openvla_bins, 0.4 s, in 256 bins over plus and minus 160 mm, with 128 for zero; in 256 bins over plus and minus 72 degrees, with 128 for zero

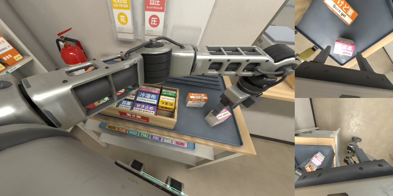R 420 146 209, 1 62 78, 3 78 -62, 62. L 301 43 416, 0 62 79, 93 -29 23, 80. Base. Head 23 52. Camera 451, 0 -62 -79

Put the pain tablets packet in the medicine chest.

128 128 128 128 128 128 143 129 138 142 129 128 128 172 128 128 128 128 128
